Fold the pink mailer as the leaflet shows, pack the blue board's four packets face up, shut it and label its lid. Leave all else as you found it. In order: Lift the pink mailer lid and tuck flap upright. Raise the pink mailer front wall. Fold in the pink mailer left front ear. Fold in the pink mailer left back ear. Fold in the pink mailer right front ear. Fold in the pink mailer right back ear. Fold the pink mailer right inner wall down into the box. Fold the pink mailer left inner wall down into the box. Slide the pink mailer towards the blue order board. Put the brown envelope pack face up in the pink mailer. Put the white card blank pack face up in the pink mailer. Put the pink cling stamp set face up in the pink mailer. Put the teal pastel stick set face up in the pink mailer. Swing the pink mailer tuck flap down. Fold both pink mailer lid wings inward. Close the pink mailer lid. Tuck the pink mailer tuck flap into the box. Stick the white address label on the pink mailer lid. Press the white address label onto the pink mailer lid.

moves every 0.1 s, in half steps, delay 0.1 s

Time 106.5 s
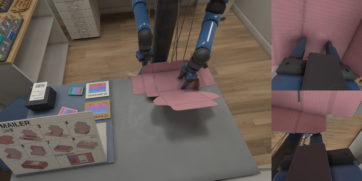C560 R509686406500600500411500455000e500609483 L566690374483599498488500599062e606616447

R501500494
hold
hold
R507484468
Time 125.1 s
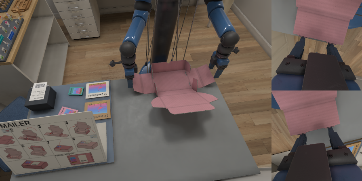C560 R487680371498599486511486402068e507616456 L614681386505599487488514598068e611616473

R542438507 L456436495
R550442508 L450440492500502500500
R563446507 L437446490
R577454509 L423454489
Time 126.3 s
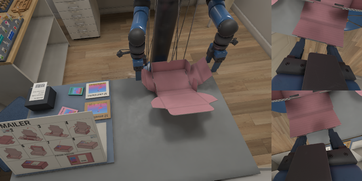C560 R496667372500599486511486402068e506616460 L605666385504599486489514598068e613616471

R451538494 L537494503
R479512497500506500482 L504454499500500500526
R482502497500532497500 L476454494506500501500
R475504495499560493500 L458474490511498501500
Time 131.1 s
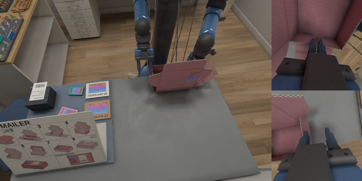C560 R510660371506583445401500489050e503609482 L577677382500600500487500599009e610617455

R545500504
R543512501
R541526502
R539544504
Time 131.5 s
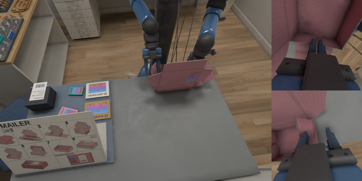C560 R520662372507582443401500489054e494609482 L577677382500600500487500599009e610617455

R534558503500500500490
R520562502
R507562499
R502560499
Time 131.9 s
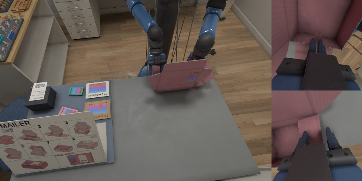C560 R526674373507581442401500489047e489610478 L577677382500600500487500599009e610617455

R497556500
R497548500
R499538498501500502466
R496522498501502504500
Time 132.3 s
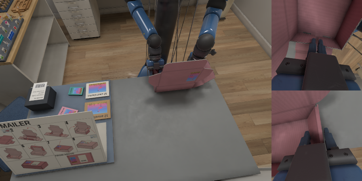C560 R526685373507582443401500489037e490611476 L577677382500600500487500599009e610617455

R493510498499504506500
R489510496500506510500
R489508496502506512500
R491508495
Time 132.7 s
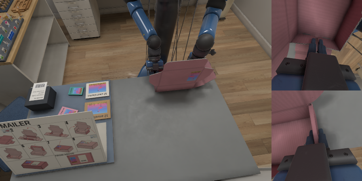C560 R524686373504581442400498491015e490611475 L577677382500600499487501599009e610617455

R491506495501502507500
R488504495502502506495
R488502495501502504504
hold
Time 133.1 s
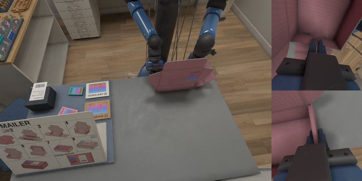C560 R523686373502582442400497491014e491611475 L578677382500600499487501599009e610617455

R495498497
hold
R495498497
hold
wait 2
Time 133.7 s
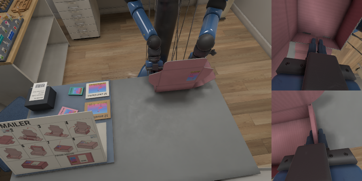C560 R523686373503582442400497491014e491611475 L578677382500600499487501599009e610617455

hold
R495510497
R495520497
R496528498
R494534499
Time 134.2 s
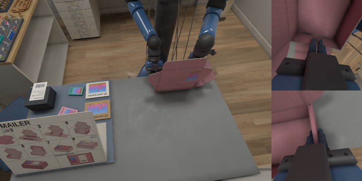C560 R523687373503581442401497490015e491611475 L577677382500600499487501599009e610617455

R493532498
hold
hold
R493518498500500500500 L501486502
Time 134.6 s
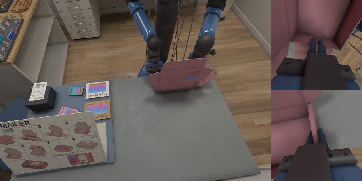C560 R523688373504582443400498490014e491611474 L577677382500600499488501599009e610617455

R495508497499498496500 L505464503501496502540
R496504495497496497500 L522456508503476503540
L540460514503456503500
L551462518501444504500
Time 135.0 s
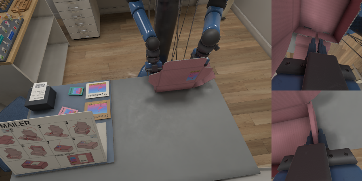C560 R523688373506583444401500489014e493611476 L581669384499600500475499597010e611617457

L559464518501438504500
L568466513501436502500
L573470510501434502500
L573478507498432501500
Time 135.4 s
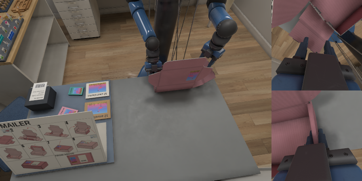C560 R523688373506583444401500489014e493611475 L596661387496600499433498574050e612617464

L575490503497432500500
L573508497496432498500
L566524492493434498500
L554546489493440498500
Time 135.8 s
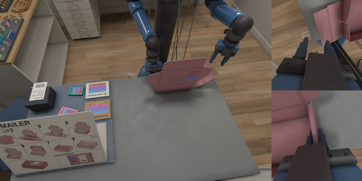C560 R523688373506583444401500489014e493611475 L612661387496600494405498530050e611617469

L538562484490446498500
L523568484489458496500
L510562487490470498500
L504536492494484499500
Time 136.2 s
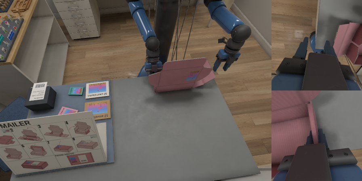C560 R523688373506583444401500489014e493611476 L620674384501599487400500493050e610616471

L500510497
hold
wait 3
L497500497
hold
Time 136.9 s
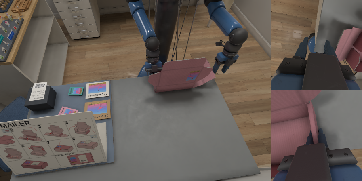C560 R523688373506583444401500489014e493611475 L620677384501599485401500488050e610616472

hold
hold
L471472496485500497500
L445444493472500495500
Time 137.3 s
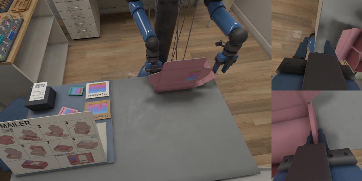C560 R523688373506583444401500489014e493611475 L619676383502599484401500488050e610616471

L442446496471500496500
L448460494475500498500
L448470491477500498500
L447476489476500499500
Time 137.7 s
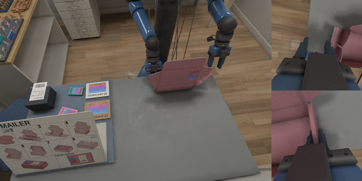C560 R523688373507582444401500488013e493611475 L607665382505593463401501488050e614614482

L445482491475502498500
L444486492476502496500
L441490494480500498500
L441494492486500499504
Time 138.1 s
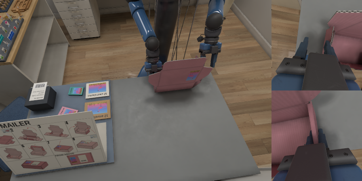C560 R523688373507582444401500488013e493611476 L595661381507584447401500488050e622613485

L448498491
L455502493
L458512493
L459526495
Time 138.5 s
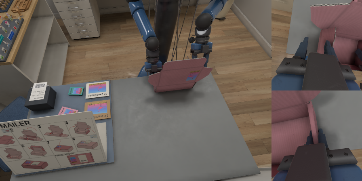C560 R523688373507583444401500488013e493611476 L584660379507582443401500488054e625614479

L462542495
L465556495500502500490
L479562497
L492560499
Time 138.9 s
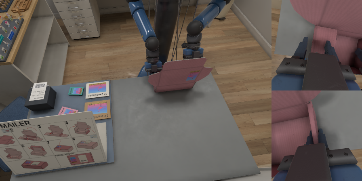C560 R523688373507583444401500488013e493611475 L576671379507582443401500488054e623615473

L500558500
L501554502
L503546500
L503538500502500499466
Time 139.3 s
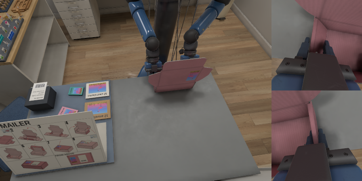C560 R523688373507583444401500488013e493611475 L575683379507582443401500489044e622616471

L506522501502498496500
L504510499501496494500
L507510499502494490500
L508510501504494489500
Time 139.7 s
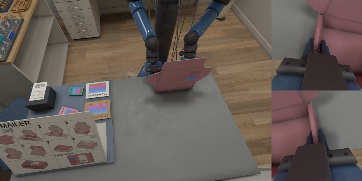C560 R522688373506583444401500488014e493611475 L577686379508582443401500487021e622616471

L506508498
L506508498502496490500
L506506498
L506504498502496493495
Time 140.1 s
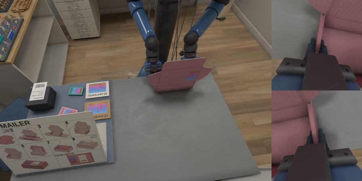C560 R522688373506583444401500488013e493611475 L578686379510582443401503486015e622616471

L506500498501496494504
hold
hold
L503498497
hold
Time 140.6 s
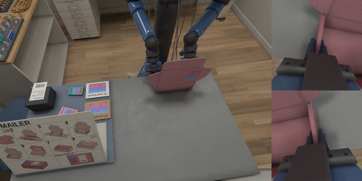C560 R522688373507583444401500488013e493611476 L579686379511582443401504486014e622616471

L503500497
hold
hold
L503510497
L503522497
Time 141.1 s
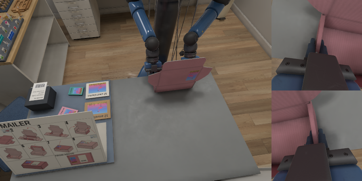C560 R522688373507583444401500488013e493611476 L579686379511582443401504486014e622616471

L503530497
L503536497502496496500
hold
hold
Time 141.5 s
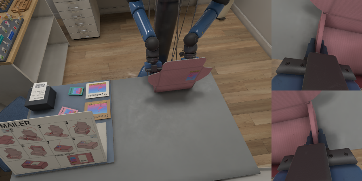C560 R522688373506583444401500488013e493611475 L578687379510582444401502486015e621616471

L505526496
L505526496
L505524496
L505514496
R499504496 L503504495
R490500491496502498500 L494500487
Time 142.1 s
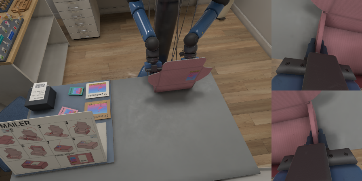C560 R522688373506583444401500488013e493611475 L578688379510583445401503486014e621616471

R478498482497504500500 L481496474498498494500
R462494469497504500500 L464490460498500494500
R447488458498506501500 L449488448499500496500
R435490450498506501500 L438492437499502496500
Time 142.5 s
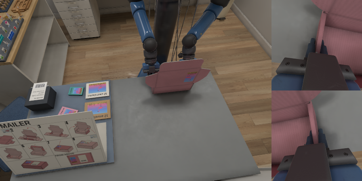C560 R518687369506582443401501490014e497612476 L574687375510582443401503488014e618617467

R428494445500508500500 L433498431500504497500
R426496445501508502500 L430500431500504497500
R427496444501508502500 L430500431500502497500
R426498445500508500500 L430500431500504497500
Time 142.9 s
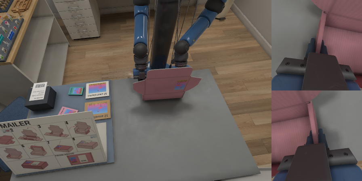C560 R503686357504582443400500494013e506615467 L559686360507582443400503493014e606617452

R426498445498510501500 L430500431499504496500
R428498445500508503500 L430500431499504496500
R428496445501508502500 L431500433500502497500
R435502450500508500500 L438504437500502497500
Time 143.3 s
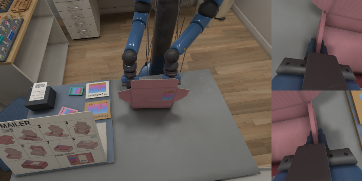C560 R486686345500582442400500499013e506617453 L543686345504582442400504498014e590612435

R444508458500506500500 L447510445500502497500
R459506469501506502500 L461510462
R475508482500504500519 L475508476499498496518
R488508492 L491506489499498496500
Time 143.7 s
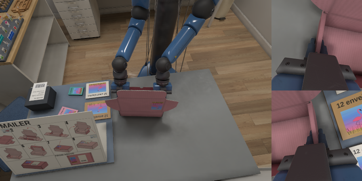C560 R474687335498582443400500504013e502617441 L530687333501582443400503502014e576600419

hold
hold
hold
hold
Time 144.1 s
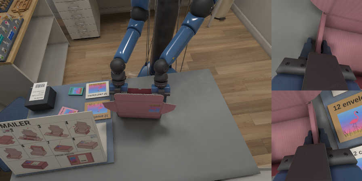C560 R472688334497583444400500505030e502617439 L529687331502582443400504502032e572596415

hold
hold
R502488512 L500488516
R502472524 L499472527
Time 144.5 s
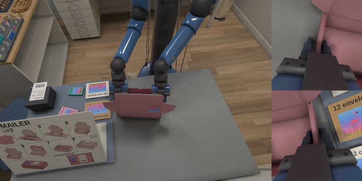C560 R472687334497582443400500505032e502617439 L529687331502582443400504502032e572595414

R503454532 L502456537499498498500
R505436543498500501500 L501438548
R503428541 L502430550500498503500
R498434523500502503500 L506430539504498507500
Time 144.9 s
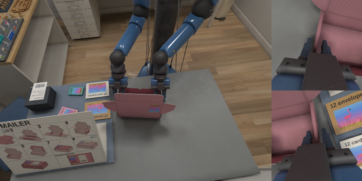C560 R472678341497582443400500505032e505617448 L528677339503582443400505501032e580606427

R497446505 L505442519
R501460494500500500500 L499464493499500496500
R502476493500498497500 L495484481496502493500
L497494487
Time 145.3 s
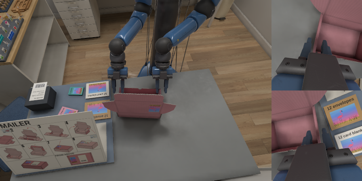C560 R473665345496582443400499506032e507617451 L529665343502582443400503501032e584609432

L502498499500500497500
hold
hold
hold
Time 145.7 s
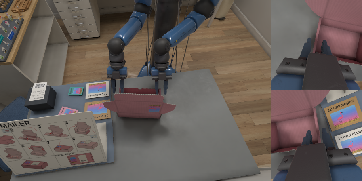C560 R472664344497582443400500505032e507617451 L528664341504582443400505501032e583608431

R500500500
L500502500
L501502502
hold
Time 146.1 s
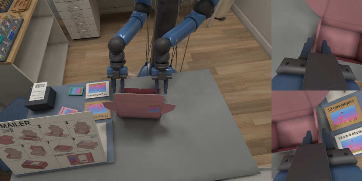C560 R473664344497582443400500505032e507617451 L528664341504582443400505501032e583608431

hold
B500499500
B500496500
B500490500
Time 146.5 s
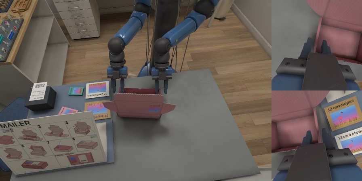C560 R473664344497582443400500505032e507617451 L529664342504582443400505501032e583608431

B500483500
B500476500
L494500499 B500470500
B501464500
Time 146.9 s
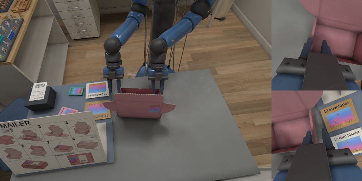C560 R466664343497582443400500505032e500617450 L522664341503582443400505501032e576608430

B501460500
B501456500
B500452500
B500450500
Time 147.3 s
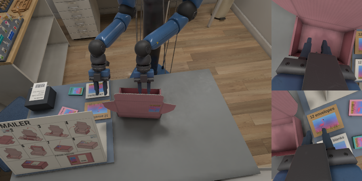C560 R448664341497582443400500505032e482617447 L504664338504582443400505501032e559608428

B501449500
B501448500
B501449500
B501450500
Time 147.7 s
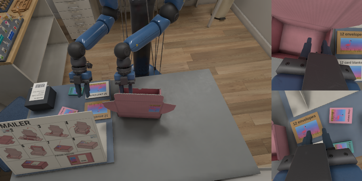C560 R425664338497582443400500505032e459617444 L481664335504582443400505501032e536608424

B501453500
B500456500
B500460500
B501465500
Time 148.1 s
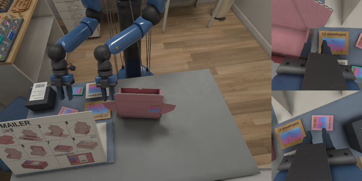C560 R404665334497582443400500505032e438617441 L460664332504582443400505501032e514608421

B501471500
B500478500
B500484500
B500491500
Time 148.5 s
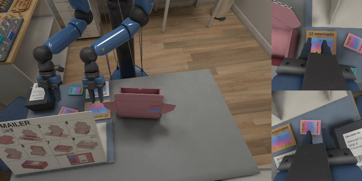C560 R390665332497582443400500505032e425617439 L446664330504582443400506501032e501608419

hold
hold
hold
hold
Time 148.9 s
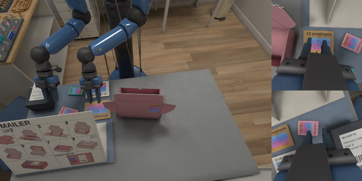C560 R388664332497582443400500505032e422617439 L444664330504582443400505501032e499608419

hold
hold
R513504497506496501468 L507504502506498501468
R530510493513494503500 L520510502511494504500
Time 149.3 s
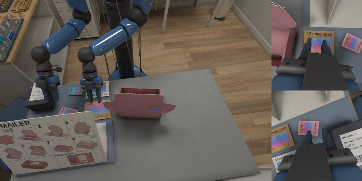C560 R388664332497582443400500505032e423617439 L444664330504582443400505501032e499608419

R555516485517490502500 L538518502518490506500
R577524480521488501500 L554526502524490506500
R587532477524486501500 L559536503524490506500
R585538477524486501500 L558542504522488505500
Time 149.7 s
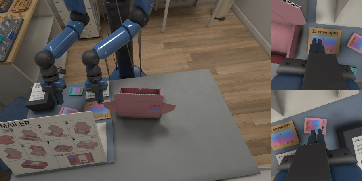C560 R400668329500589454400499498000e420617434 L452668330504589454400502496000e502609417

R566540482520488499500 L542542504521490503500
R545538489517490499500 L525534502515492503500
R523524496 L513520503508496501500
R506506501 L504506502503498500500
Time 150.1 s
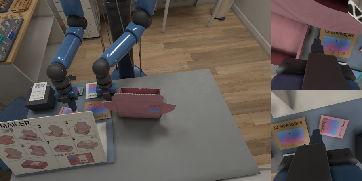C560 R415677325503595469401499488000e419617423 L462677331504595468401500488000e504608414

hold
hold
hold
hold
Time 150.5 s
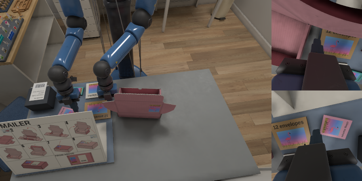C560 R415678325504595469401500488000e419617422 L462678331504595470401500487000e504608414

R502500499 L502500499
hold
R502498499
L500498500
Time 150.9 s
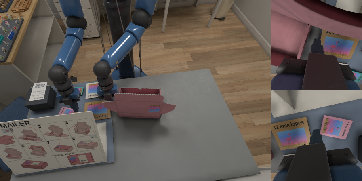C560 R416678325504595469401500488000e419617422 L462678331504595470401500487000e504608414

hold
hold
R508520504500498500500 L505520503
R516540507 L508538504
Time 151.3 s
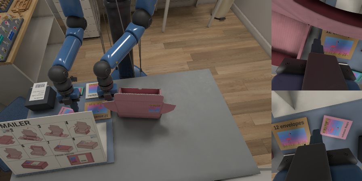C560 R416678325504595469401500488000e419617422 L463678331504595470401500487000e504608414

R515542506500498500500 L505540503
R507534502 L498532501
R507520502 L492520499
R510508502 L487508497
